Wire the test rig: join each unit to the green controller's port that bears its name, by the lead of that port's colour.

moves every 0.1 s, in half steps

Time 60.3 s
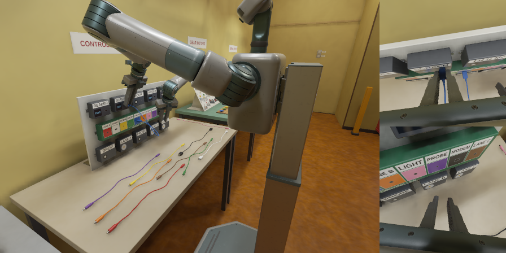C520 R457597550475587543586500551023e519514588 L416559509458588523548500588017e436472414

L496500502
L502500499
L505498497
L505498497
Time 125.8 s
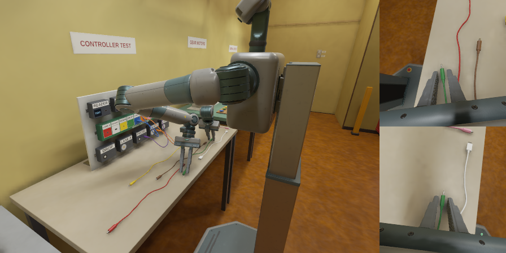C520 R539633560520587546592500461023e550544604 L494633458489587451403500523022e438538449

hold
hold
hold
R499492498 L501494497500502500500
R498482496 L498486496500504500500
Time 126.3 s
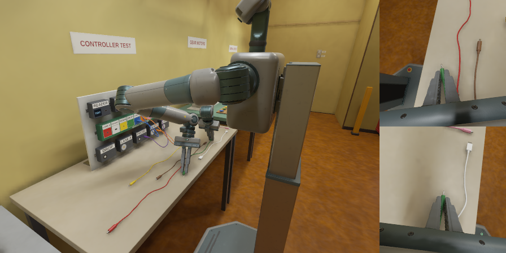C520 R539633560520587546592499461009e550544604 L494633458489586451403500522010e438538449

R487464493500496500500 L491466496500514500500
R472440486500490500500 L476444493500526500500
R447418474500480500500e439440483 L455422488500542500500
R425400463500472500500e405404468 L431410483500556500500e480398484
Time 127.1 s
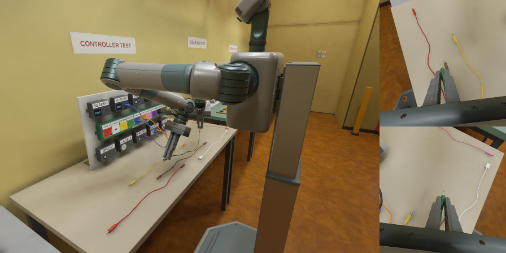C520 R516605550504587550600500493009e527518595 L471609454464587466431500573010e432512441

R394412444500446500500 L371450486500572500500e477404383
R391418443501444502500 L368460497500572500500e474428357
R391428443501442502500 L368474504500572500500e478482334
R388434441499440503500 L369486515501572502500e482524321
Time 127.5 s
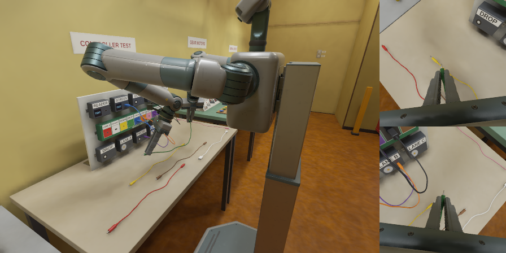C520 R498592540487587548597500526009e518503586 L448603454454587484467500594010e428500418

R382442443500438500500 L369498526501572502500e492536331
R374450446500438500500 L371510539501574502500e502546349
R367456449498438501500 L377520554502574504500e508538389
R358462452499436503500e494488489 L383530566502572504500e506540419
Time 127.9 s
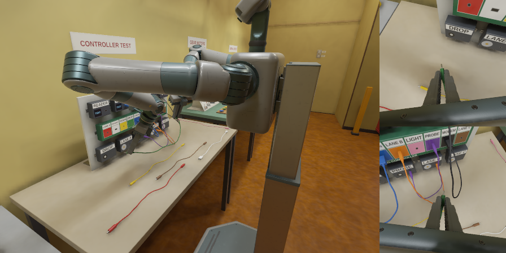C520 R476584531472587541581499558009e514494580 L426606461451587504509500600010e427506392

R355466461499438503500e495498496 L395538575502566504500e507540451
R356470470499442503500 L405546577501560502500e501536481
R369474481499450503500 L422548570501548502500e497528504
R390478490499458503500 L439546556501536502500e496524514
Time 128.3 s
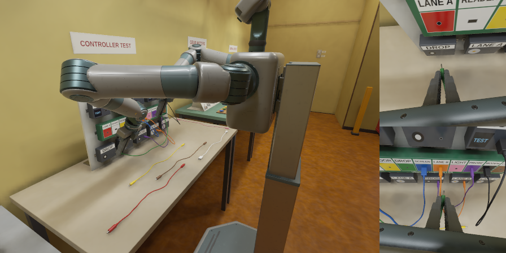C520 R452579526460587529558499581009e513493579 L410613473454587520541500591010e428511387

R418482497499470503500 L459538541503524501500
R450488500499480503500 L476528527
R474492503 L490516515
L498506508500502500500
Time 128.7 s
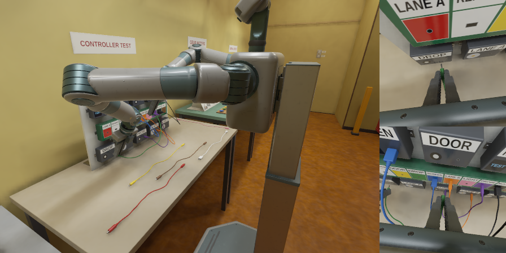C520 R442577526456587524549500587009e513493579 L406618477456586524548499588010e427514389

R499498503500498500500
hold
hold
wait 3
R505498502
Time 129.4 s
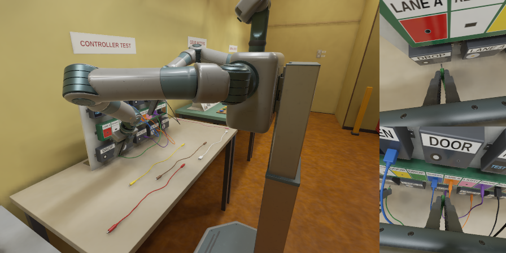C520 R442577526456587524548500588009e513493579 L406618477456587524548500588010e427514389

R506498503 L504498503
hold
hold
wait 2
L501498502
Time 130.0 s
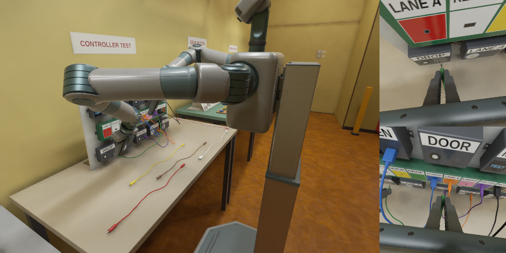C520 R443577526456587524548500588009e514493580 L406618477456587524548500588010e427515389

L498498505
L495496507
L493496508
L491496509
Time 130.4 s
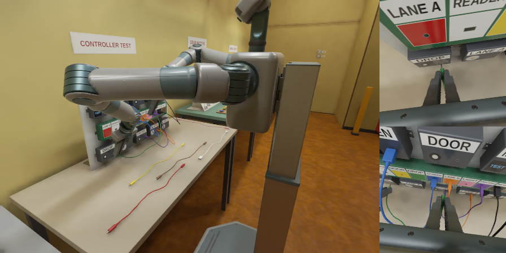C520 R443577526456587524548500588009e514493580 L404618479456587524548499588010e427514390

L489498508
L485498510
L482496512
L475498513
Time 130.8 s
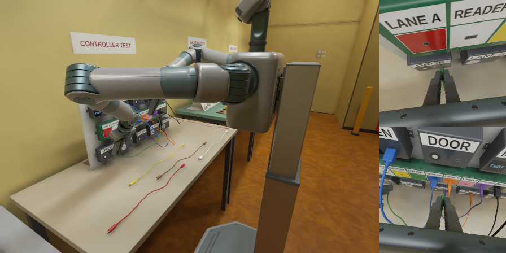C520 R443577526456587524548500588009e514493580 L402618480457587524548499588010e427514392

L474498514
L472498515
L475498513
L474498514
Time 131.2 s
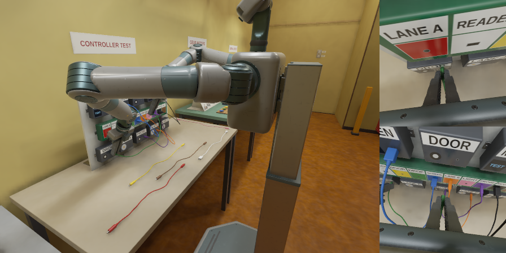C520 R443577526456587524548500588009e514493579 L401618481459588523548499588010e427514394

L477498512
L486498508
L496496502
L502496499
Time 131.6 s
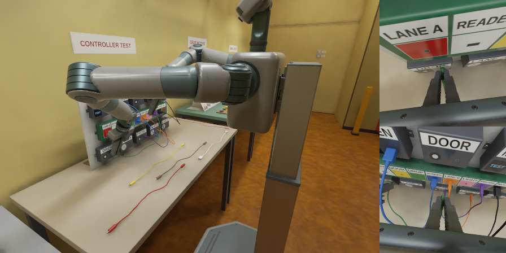C520 R443577526456587524548500588009e514493580 L401618481458588523548500588010e427514394

L508496498
hold
hold
hold
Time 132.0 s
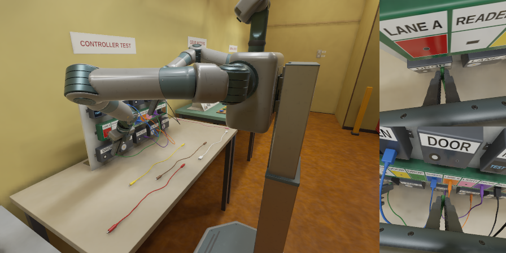C520 R442577526456587524548500588009e514493580 L401618481456587524548500588010e427515392

L506496499500502500514
hold
hold
hold
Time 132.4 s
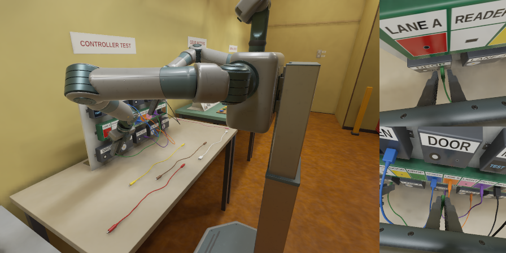C520 R443577526456587524548500588009e514493580 L401618480457587524548500588024e427514392

L503498501
R503496496 L508492498
R504492491 L517482493
R507482480 L532462483500498500500
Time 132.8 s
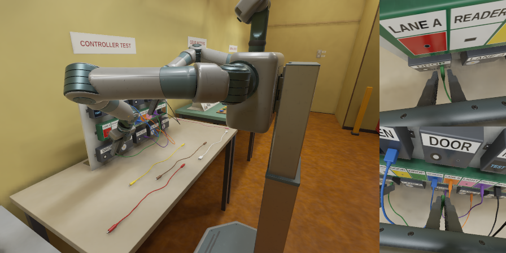C520 R443577526456587524548500588009e513493579 L402617480457587524548500588024e427514391

R510474467 L547446470500494500500e505468477
R510464456 L557438446498484501500e508466464
R510458444 L562442423498472501500e510474456
R508458443 L556462394500456500500e512490448
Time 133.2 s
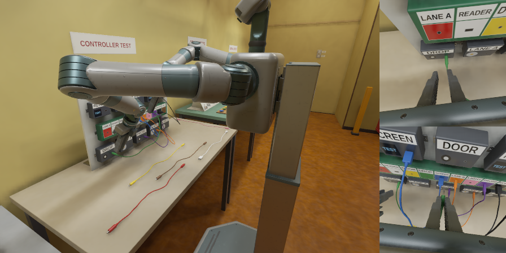C520 R444571518456587524548500588009e511489575 L412607470454587519539500592024e428509385

R504464445 L548484371500444500500
R498480458498500501500 L541506354500436500500
R490496469 L537518347498434501500
R478514485 L536524346498432501500
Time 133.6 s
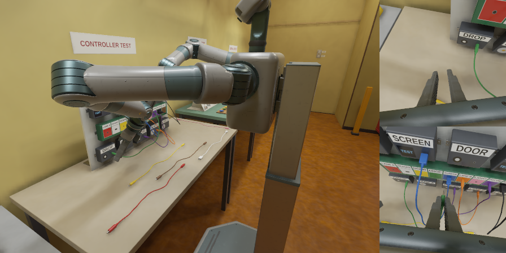C520 R443568511456587524548500588009e508487569 L417608449450587505508499600024e431511373

R469528494 L536524346498432501500e525530425
R463540500 L538524345498432501500e528526423
R462544501 L538524345498432501500e536526419
R462546502 L539526346498432501500e545538407
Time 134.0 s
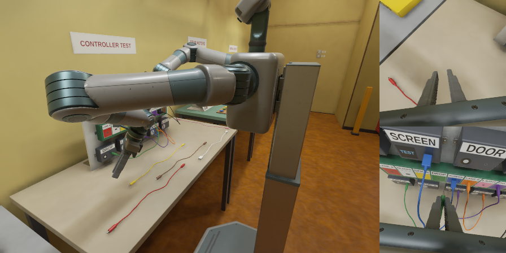C520 R436575510456587524548500588009e504492567 L424613419453586483464499593024e436516359

R461544503 L541526345500432500500e556542403
R462544505 L541530345500432500500e562536405
R463542504 L540532348498432501500e560520410
R465538503 L539532358498436501500
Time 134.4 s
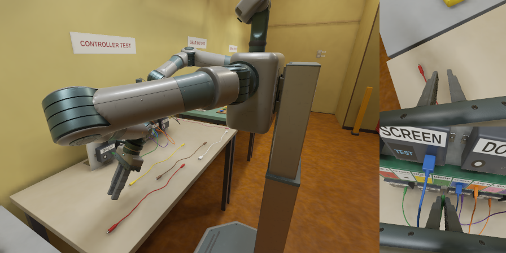C520 R429582511456587524548500588009e501498565 L430618393463587466431499572024e446522342

R470536503 L536532371497442499500
R476528502 L529526400499454498500
R485518501 L520518432500468500500
R494508501 L512508464500482500500
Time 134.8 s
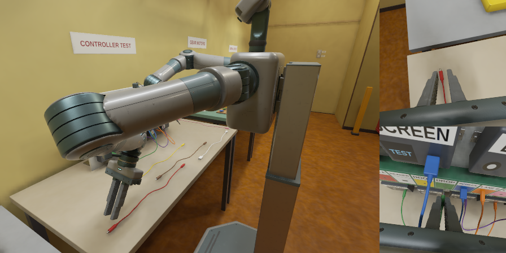C520 R425587511456587524548500588009e499502563 L434623377474587458415499552024e455523332

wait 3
R503498501
hold
R501498502
R499498503
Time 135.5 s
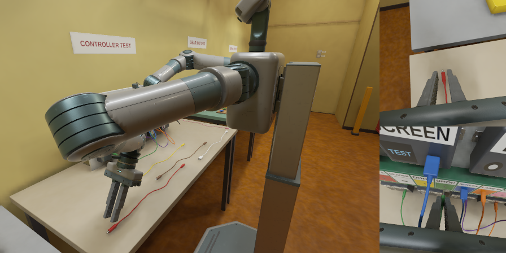C520 R424588511456587524548501588009e499502563 L434623376475587457414500550024e456523331

R496498505
R492498507502500499500
R490498508
R489498508
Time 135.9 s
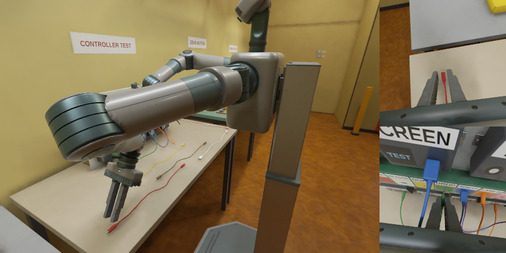C520 R423588512456587524548500588009e499502562 L434623376475587457414500550024e456523331

R487498509
R483498511
R480498513
R476498515
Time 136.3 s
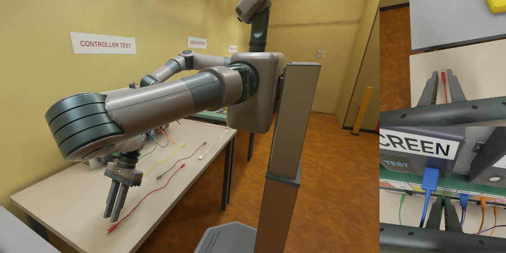C520 R420588513457587524548499588009e499503562 L434623376475587457414500550024e456523331

R475498516 L503498501
R473498517
R476498515
R476498515501500506500
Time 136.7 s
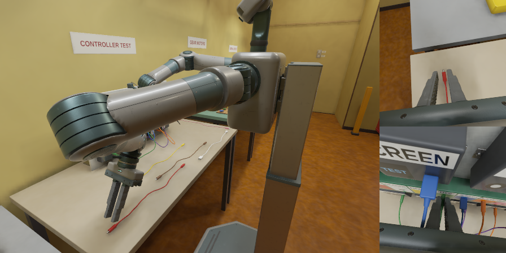C520 R419588514459588523548499588009e498504561 L435623375474587457414500550024e456524331

R482498512
R492496507
R501496502
R506496499
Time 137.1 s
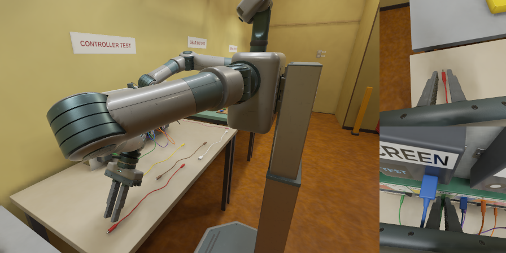C520 R419588514458588523548499588009e499504561 L434623376475587457414500550024e456524331

R508496498
R508496498
hold
hold
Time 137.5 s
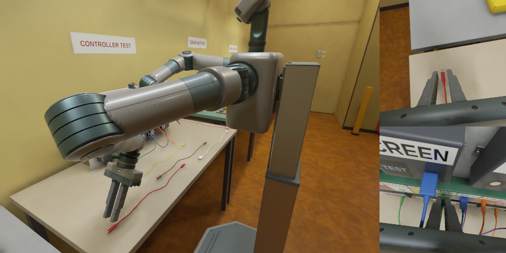C520 R419588514456587524548500588009e499503562 L434623376475587457414500550024e456524331

hold
hold
R504496500
hold
hold
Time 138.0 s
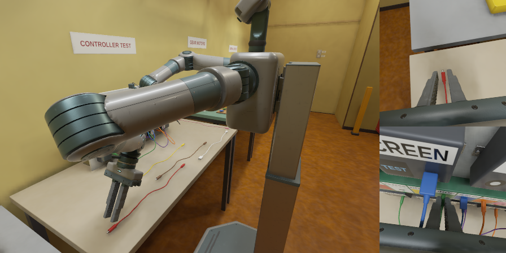C520 R419588514456586524548500588009e499503562 L434623376475587457414500550024e456523330

hold
R504496500500500500514
hold
hold
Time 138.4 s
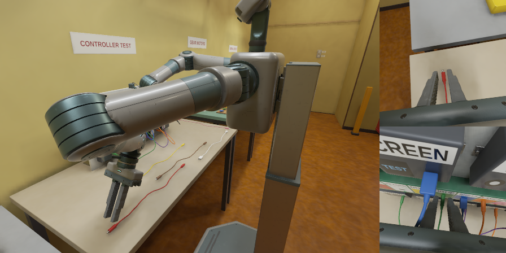C520 R419588514456587524548500588023e499503562 L435623376475587457414500550024e456523331

hold
hold
R509494500
R520484498
R535466497
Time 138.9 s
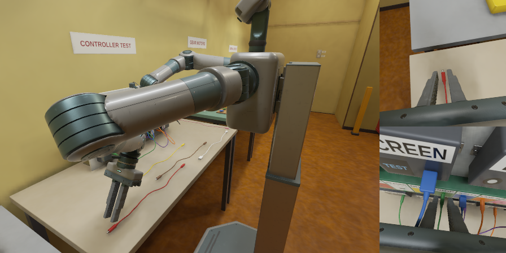C520 R421586514456587524548500588023e499503562 L434623376475587457414500550024e456524331

R548448496
R560434497
R569426497
R575422495500502500500
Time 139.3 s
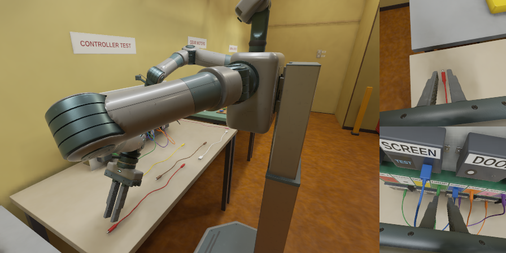C520 R430576513456586524548500588023e503495566 L434623376475587457414500550024e456523331

R579422494500506500500
R585440488499518498500
R590464481499530498500
R592504468501544497500
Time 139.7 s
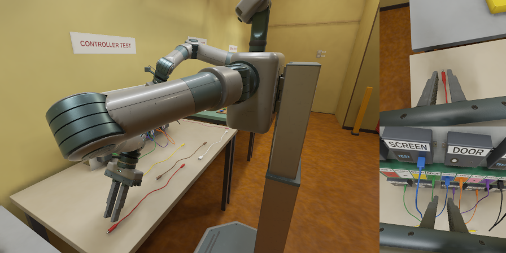C520 R444567511459586528557501582023e506487567 L435623376475587457414500550024e456524331

R590540460502556499500
R585568451502564499500
R582582450500568500500
R579586448500568500500e444564410
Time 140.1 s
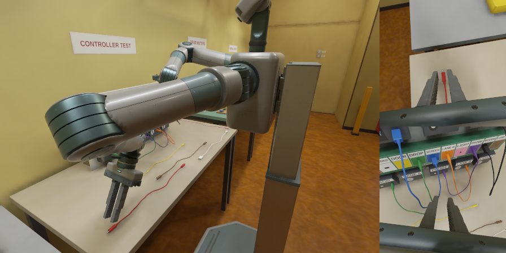C520 R458578502472587542583500556023e497492555 L434623376475587457414500550024e456524331

R577588449500568500500
R576590447500568500500
R577590444500568500500
R577592444500566500500
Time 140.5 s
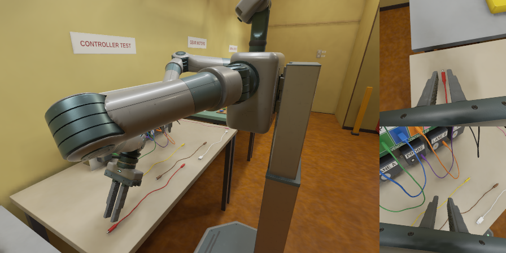C520 R470594493491586549598500519023e489505540 L434623376475587457414500550024e456523331

R576592443500566500500
R575592441500566500500
R572592440500568500500
R570590441498566501500
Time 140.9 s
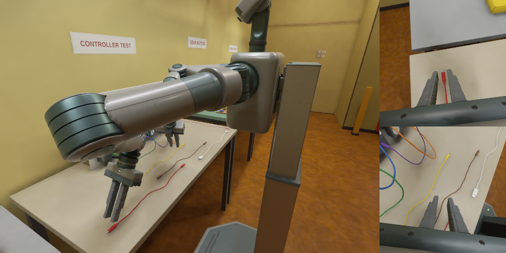C520 R482610483511586549598500479023e486521530 L434623376475587457414500550024e456523331

R567588443498562501500
R556572453498550501500
R543554465500538500500
R527532478500524500500
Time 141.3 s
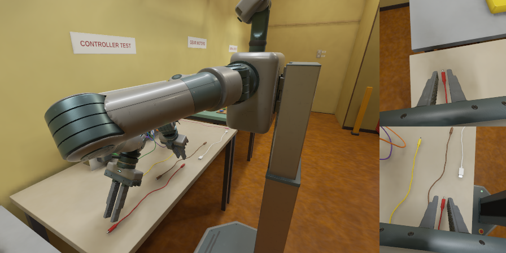C520 R491622475524586544588500453023e487534525 L434623376475587457414500550024e456523331

hold
hold
hold
hold
R506506511498500501496 L503506501
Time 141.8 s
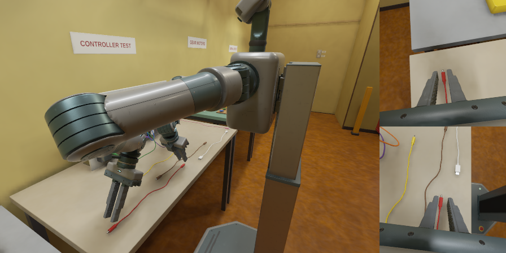C520 R492623474526586543586500450023e487536524 L434623376475587457414500550024e456523331

R511516519 L505516502498498501500
R516528533499500503500 L505528502
R517536536 L505534504500496500500
R514538529 L504532503
